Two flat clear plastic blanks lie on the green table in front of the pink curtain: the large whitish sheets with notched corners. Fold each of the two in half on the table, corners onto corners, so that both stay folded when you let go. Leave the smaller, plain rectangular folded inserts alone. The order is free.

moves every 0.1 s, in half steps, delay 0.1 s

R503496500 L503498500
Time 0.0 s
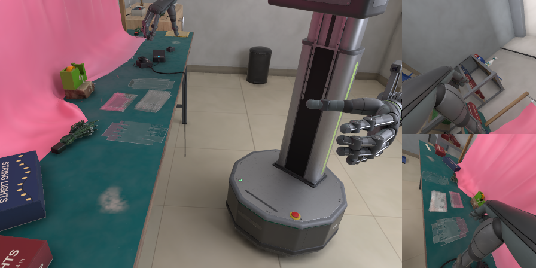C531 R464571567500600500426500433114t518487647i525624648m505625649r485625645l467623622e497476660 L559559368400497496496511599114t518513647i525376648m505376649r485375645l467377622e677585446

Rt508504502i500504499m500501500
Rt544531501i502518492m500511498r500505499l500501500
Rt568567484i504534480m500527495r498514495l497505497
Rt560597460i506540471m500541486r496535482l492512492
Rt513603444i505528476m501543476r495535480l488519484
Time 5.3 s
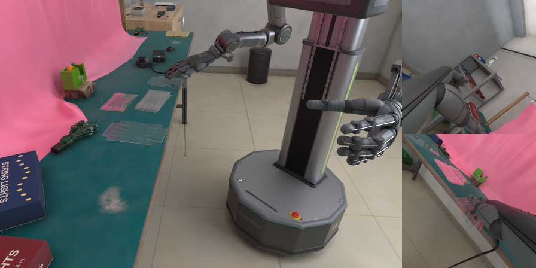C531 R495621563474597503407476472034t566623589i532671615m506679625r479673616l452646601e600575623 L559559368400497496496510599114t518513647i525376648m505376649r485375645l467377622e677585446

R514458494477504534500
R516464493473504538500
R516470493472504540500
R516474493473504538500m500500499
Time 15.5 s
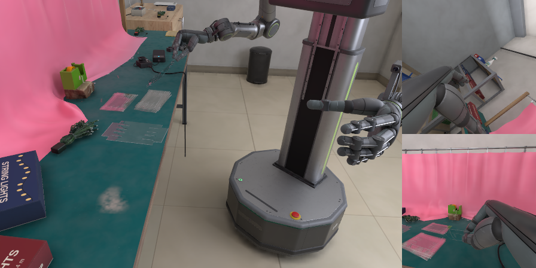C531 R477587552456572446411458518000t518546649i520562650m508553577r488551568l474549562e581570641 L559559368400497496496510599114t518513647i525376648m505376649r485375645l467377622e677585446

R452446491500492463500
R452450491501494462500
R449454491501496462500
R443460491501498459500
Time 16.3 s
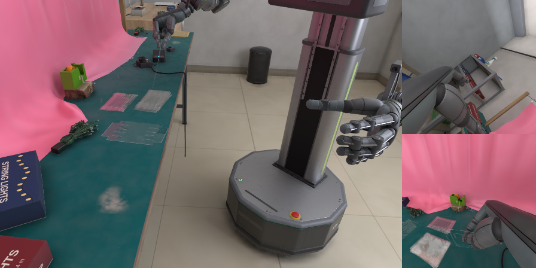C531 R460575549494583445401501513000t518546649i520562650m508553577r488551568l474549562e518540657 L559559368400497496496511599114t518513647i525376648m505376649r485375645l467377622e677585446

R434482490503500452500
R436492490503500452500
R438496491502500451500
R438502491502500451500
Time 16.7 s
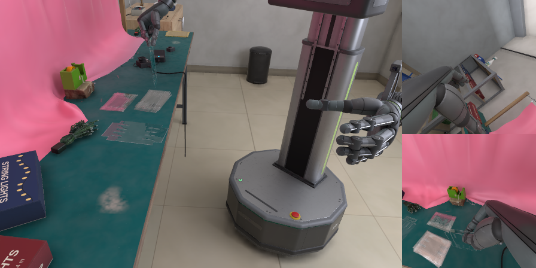C531 R451574548515583446405526513000t518546649i520562650m508553577r488551568l474549562e501527654 L559559368400497496496511599114t518513647i525376648m505376649r485375645l467377622e677585446

R446502491500500455500
R465500493500500469500
hold
hold
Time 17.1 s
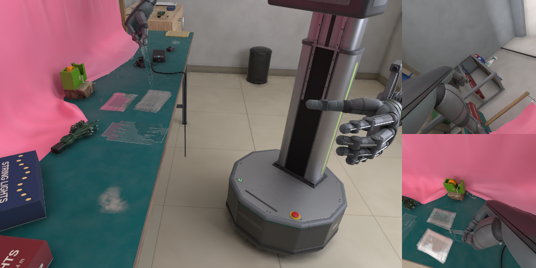C531 R444575547531578446412545513000t518546649i520562650m508553577r488551568l474549562e494526648 L559559368400497496496511599114t518513647i525376648m505376649r485375645l467377622e677585446

hold
hold
hold
hold
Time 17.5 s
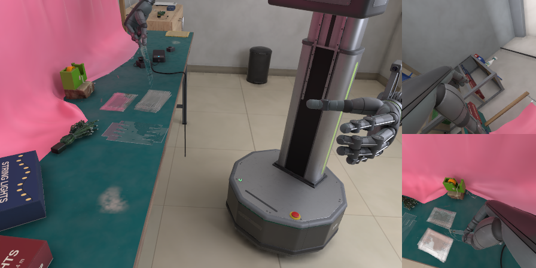C531 R444575547532578446412545514000t518546649i520562650m508553577r488551568l474549562e494526648 L559559368400497496496511599114t518513647i525376648m505376649r485375645l467377622e677585446

hold
R504496499
R506494497
hold
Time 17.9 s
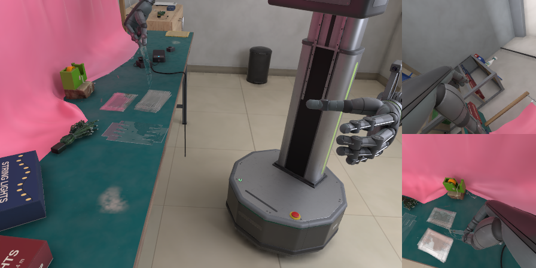C531 R444574546532578446412545514000t518546649i520562650m508553577r488551568l474549562e493526647 L559559368400497496496511599114t518513647i525376648m505376649r485375645l467377622e677585446

hold
hold
hold
R503498500
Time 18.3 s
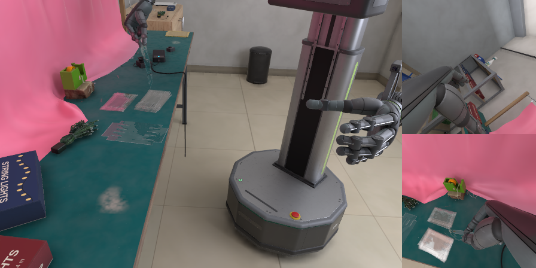C531 R445574546532578446412545514000t518546649i520562650m508553577r488551568l474549562e493526647 L559559368400497496496511599114t518513647i525376648m505376649r485375645l467377622e677585446

hold
hold
hold
R489508500
R475516500
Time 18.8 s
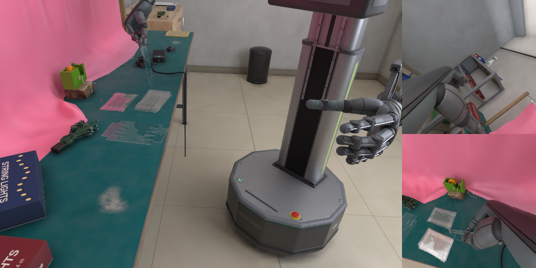C531 R445574546532578446412545514000t518546649i520562650m508553577r488551568l474549562e493527647 L559559368400497496496511599114t518513647i525376648m505376649r485375645l467377622e677585446

R462524499
R458526500500500503500
R459522499500500506500
R460516500500500508500
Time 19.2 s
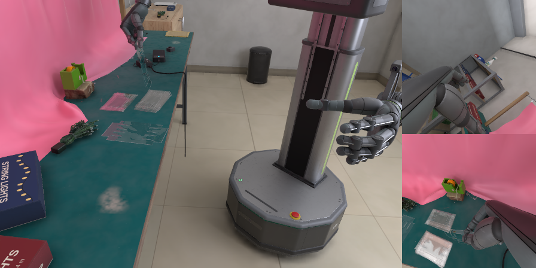C531 R439578546532578446412545513000t518546649i520562650m508553577r488551568l474549562e493532644 L559559368400497496496511599114t518513647i525376648m505376649r485375645l467377622e677585446

R463512500500500511500
R469510500500502517500
R482506499499502524500
R497504500499502533500
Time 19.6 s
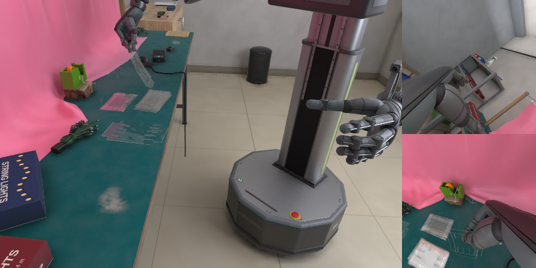C531 R432581546527580446409540513000t518546649i520562650m508553577r488551568l474549562e494535642 L559559368400497496496511599114t518513647i525376648m505376649r485375645l467377622e677585446

R511502500499500541500
R521500501500500545500
R525500500498500549500
R530500499498500549500
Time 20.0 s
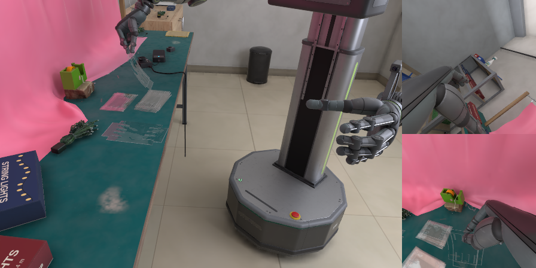C531 R432582546510584446403520513000t518546649i520562650m508553577r488551568l474549562e501539645 L559559368400497496496511599114t518513647i525376648m505376649r485375645l467377622e677585446

R533502499497500551500
R535504499498500549500
R537506500498500549500
R540508500498502549500
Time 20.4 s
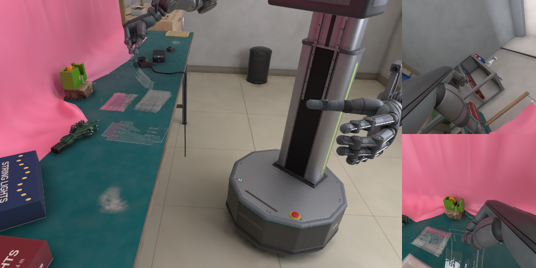C531 R436582546488583445401494513000t518545649i520561650m508553577r488551568l474549562e513549647 L559559368400497496496511599114t518513647i525376648m505376649r485375645l467377622e677585446

R541510501497502551500
R544512502497502551500
R544516502498500552500
R544520502500500551500
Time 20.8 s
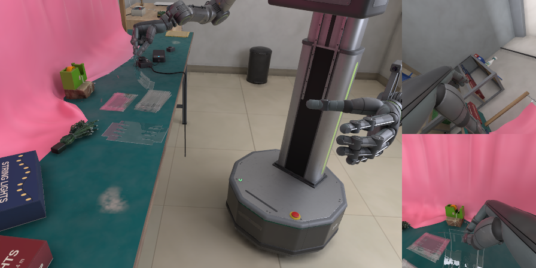C531 R441583546466576445406468514000t518545649i520561650m508553577r488551568l474549562e532563644 L559559368400497496496511599114t518513647i525376648m505376649r485375645l467377622e677585446

R544522502498500549500
R542524500498500547500
R534520500499500535500
hold
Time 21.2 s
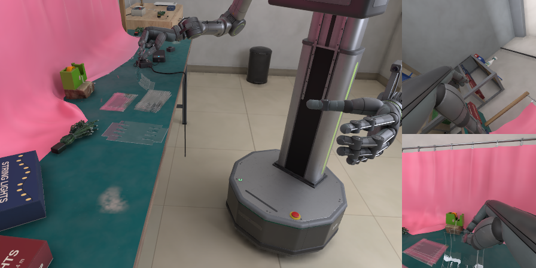C531 R446586546447564444418445514000t518545649i520561650m508553577r488551568l474549562e552572638 L559559368400497496496511599114t518513647i525376648m505376649r485375645l467377622e677585446

hold
hold
hold
R503500500
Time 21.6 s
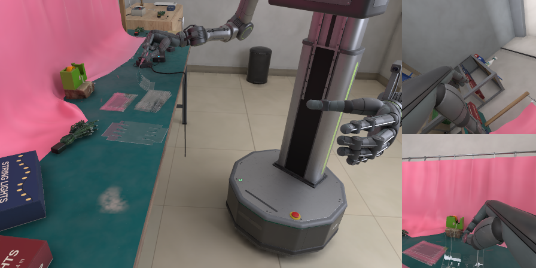C531 R448587546444561444421440514000t518545649i520561649m508553577r488551568l474549562e555574637 L559559368400497496496510599114t518513647i525376648m505376649r485375645l467377622e677585446

hold
hold
R513498501500500508500
R528500503500500517500
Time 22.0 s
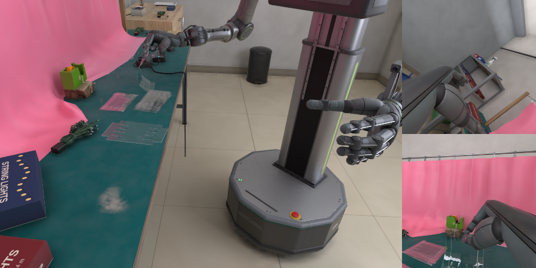C531 R448587546444561444421440514000t518545649i520561649m508553577r488551568l474549562e555574637 L559559368400497496496511599114t518513647i525376648m505376649r485375645l467377622e677585446

R542504503499500524500
R552504502499500527500
R554508500499500527500
R557512500500500523500
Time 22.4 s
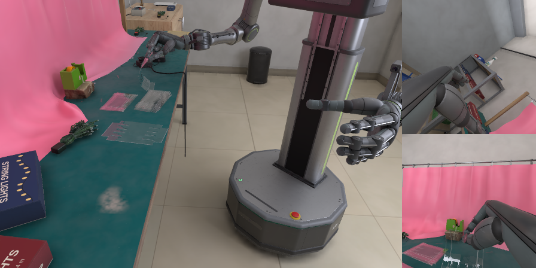C531 R453587546436553444429431515000t518545649i520561649m508553577r488551568l474549562e567577633 L559559368400497496496511599114t518513647i525376648m505376649r485375645l467377622e677585446

R554520500500500520500
R551526500500498517500
R542534500500498514500
R534542500
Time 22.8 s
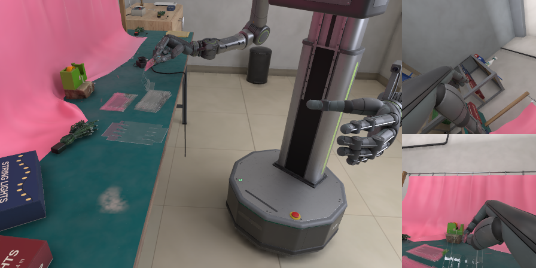C531 R461590547431546444437424515000t518545649i520561649m508553577r488551568l474549562e578578628 L559559368400497496496510599114t518513647i525376648m505376649r485375645l467377622e677585446

R523536500500498506500
hold
hold
hold
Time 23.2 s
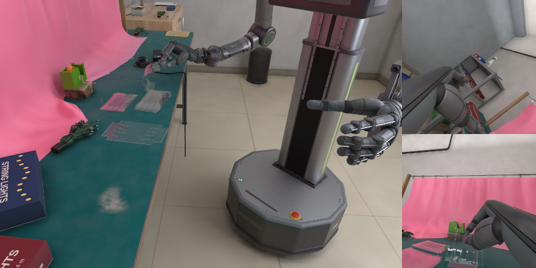C531 R464595546430544444440422514000t518545649i520561649m508553577r488551568l474549562e581579626 L559559368400497496496510599114t518513647i525376648m505376649r485375645l467377622e677585446

hold
R501500501
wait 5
R500500503
R499500504
hold
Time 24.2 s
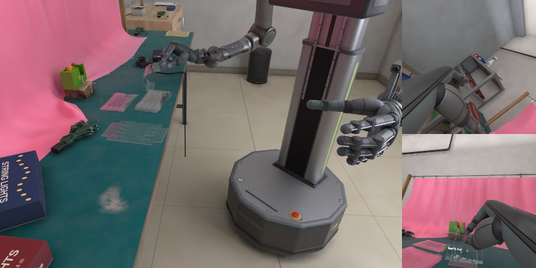C531 R464596546430544444439422514000t518545649i520561649m508553577r488551568l474549562e581579626 L559559368400497496496510599114t518513647i525376648m505376649r485375645l467377622e677585446

R500498503
hold
hold
R496514501
R487528501
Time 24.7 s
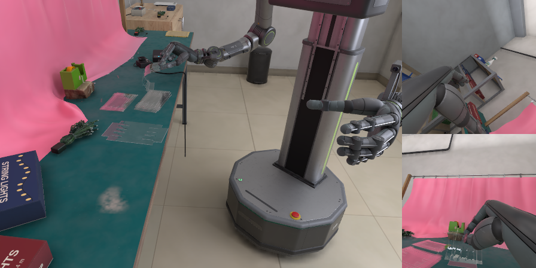C531 R464596547430544444440422514000t518545649i520561649m508553577r488551568l474549562e581579626 L559559368400497496496510599114t518513647i525376648m505376649r485375645l467377622e677585446

R477538500
R470538501
R467536501
R466534500500500497500
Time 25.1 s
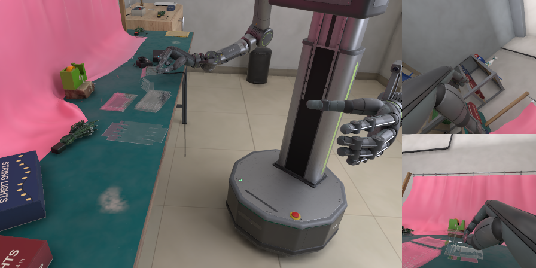C531 R460602547430544444440422514000t518545649i520561649m508553577r488551568l474549562e577580625 L559559368400497496496510599114t518513647i525376648m505376649r485375645l467377622e677585446

R469532500500500494500
R472532500500502492500
R476530501500502489500
R482528501500500486500
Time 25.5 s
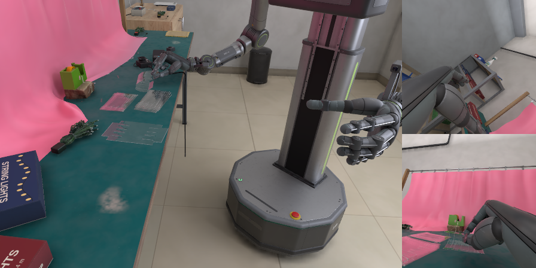C531 R455607546431546444437424515000t518545649i520561649m508553577r488551568l474549562e572582624 L559559368400497496496510599114t518513647i525376648m505376649r485375645l467377622e677585446

R490520501500500489500
R496512501501500493500
hold
hold
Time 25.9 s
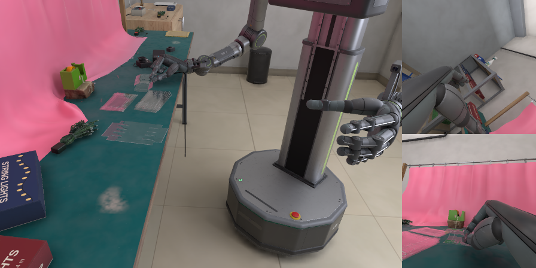C531 R454610546434550444433427514000t518545649i520561649m508553577r488551568l474549562e570582624 L559559368400497496496511599114t518513647i525376648m505376649r485375645l467377622e677585446

hold
hold
R501498501503500494500t500505498i500497499m500500501r500499501l500500501
R506498500507500490500t500484501i498520503m500499505r500498503l501499504
R508496500510500484500t500460501i497539503m500500507r500499504
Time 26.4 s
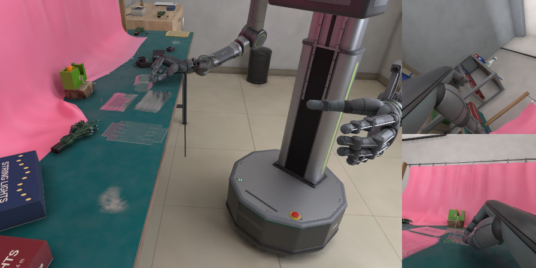C531 R454610547434551444432428514000t517544649i520561650m508553577r488550569l474549562e570581624 L559559368400497496496510599114t518513647i525376648m505376649r485375645l467377622e677585446

R510496499511500483500t501453499i498550499m500500507r500498508l501498507
R510494499513500482500i499536497m500500503
R510500499513498482500t498468496m500499505r500499505l501498503
R510502499514498480500t496468496i500506499l500500502
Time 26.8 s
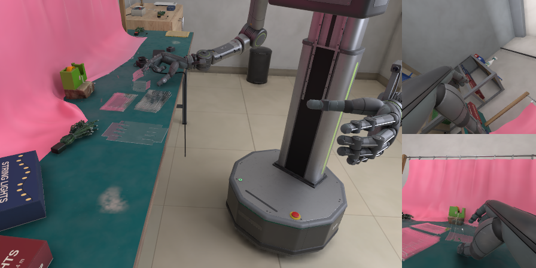C531 R455609546439559448426433510048t522517650i518612650m508552585r488548577l474547570e570580626 L560559368400497496496511599114t518513647i525376648m505376649r485375645l467377622e677585446

R508500500513498482500t494466495
R510502501514498480500t494465494
R508504503517500477500t493465492
R510506504521500473500t491466491l501500500
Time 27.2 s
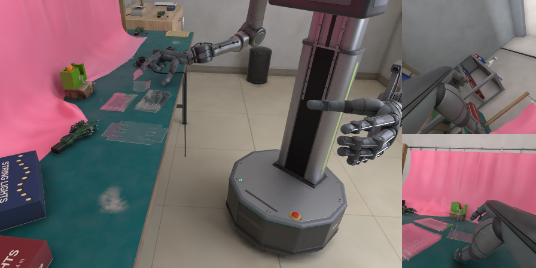C531 R456608546446568451420440505060t523506650i518615649m508552589r488548578l474547571e568579629 L560559368400497496496510599114t518513647i525376648m505376649r485375645l467377622e677585446

R511506503523498469500t490467490
R513508504527498465500t489470490
R516510504528496460500t488473491
R516510504530496459500t489480492
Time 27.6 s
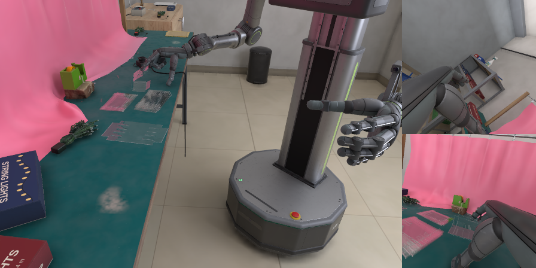C531 R458608546458581459411454499077t521488646i518615649m508552589r488548578l475547571e562578631 L559559368400497496496510599114t518513647i525376648m505376649r485375645l467377622e677585446

R517512503531496458500t490490495
R516508501531496460500t494500498
R513504499530496459500t502515505
R513500499530496459500t506518507
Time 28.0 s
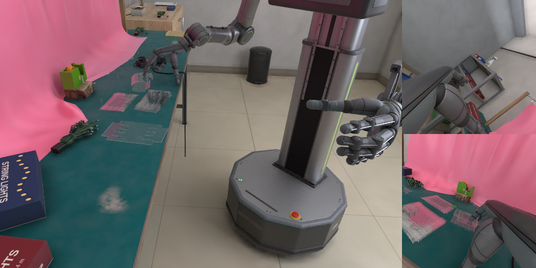C531 R461610547478594473403475492090t510475641i518615649m508552589r488548578l475547571e551578630 L559559368400497496496511599114t518513647i525376648m505376649r485375645l467377622e677585446

R510498499531498458500t506517506
R507496499531498458500t504511503
R503494497531498458500t502505501
R496494496530498456500
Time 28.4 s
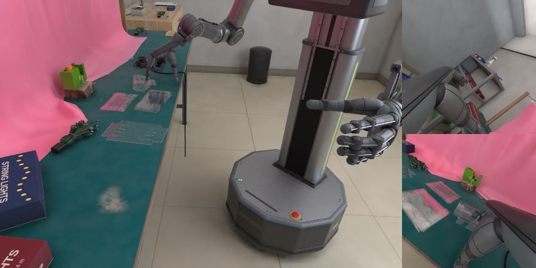C531 R463611547500599488401499489070t517496648i518615649m508552589r488548578l475547571e536578625 L559559368400497496496510599114t518513647i525376648m505376649r485375645l467377622e677585446

R492496494528498460500
R489504497520498472500
R489506500
R493496501
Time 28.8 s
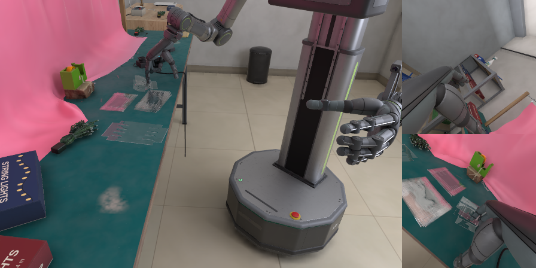C531 R463611547519598501402519489069t517496648i518615649m508552589r488548578l475547571e524577618 L559559368400497496496510599114t518513647i525376648m505376649r485375645l467377622e677585446

R496478501
R500458500
R499444499
R494436500
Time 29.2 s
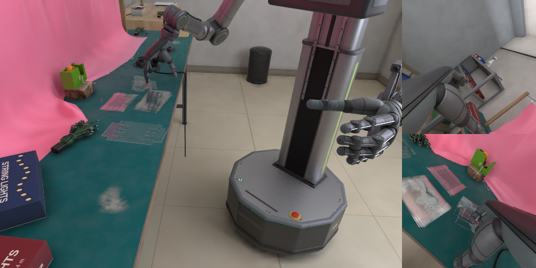C531 R462608547520598502403521489069t517496648i518615649m508552589r488548578l475547571e520575618 L559559368400497496496511599114t518513647i525376648m505376649r485375645l467377622e677585446

R487432501
R476438501
R469448500
R475466500
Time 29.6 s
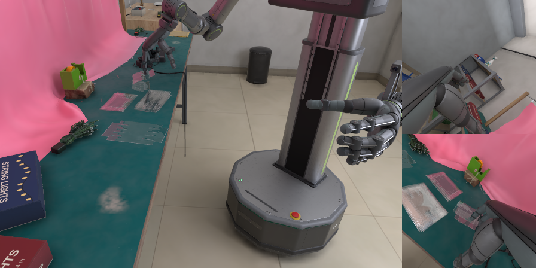C531 R460598547520598502403520489069t517496648i518615649m508552589r488548578l475547571e511569620 L559559368400497496496511599114t518513647i525376648m505376649r485375645l467377622e677585446

R486480500
hold
hold
hold
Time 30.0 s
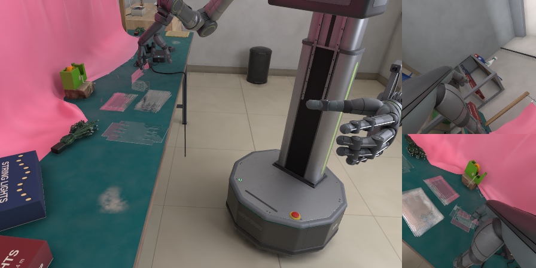C531 R457595547521598502403521489069t517496648i518615649m508552589r488548578l475547571e508567621 L559559368400497496496511599114t518513647i525376648m505376649r485375645l467377622e677585446

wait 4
R503498500
hold
hold
R486514494500490497500t500497500i500503500
R470530490501482496500t500494500i500506499
R459540487500476494500t500492499i500508498
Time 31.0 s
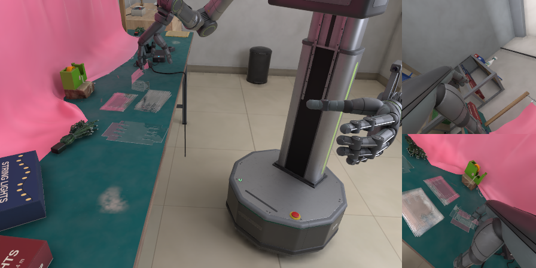C531 R456596546521598503403521487072t517494648i518617649m508552589r488548578l475547571e508567620 L559559368400497496496511599114t518513647i525376648m505376649r485375645l467377622e677585446

R462540487500478494500
R475536491500484497500t501497499
R489530497
R499526499
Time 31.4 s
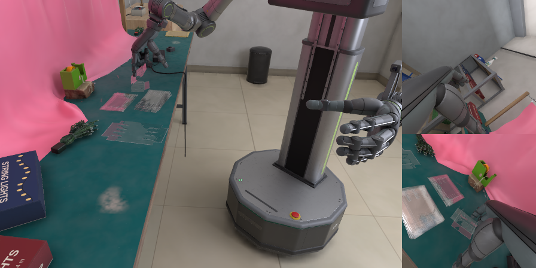C531 R451602545524597506406525476082t518488647i518624647m508552589r488548578l475547571e507568618 L559559368400497496496511599114t518513647i525376648m505376649r485375645l467377622e677585446

R503522500
R504522501
R501522501
R499520501
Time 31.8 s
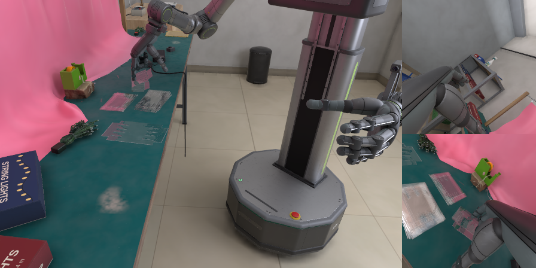C531 R451606545523597506406524476083t518487647i518624647m508552589r488548578l475547571e509569617 L559559368400497496496511599114t518513647i525376648m505376649r485375645l467377622e677585446

R494518500i501500500
R493516499
R490518499
R489518497
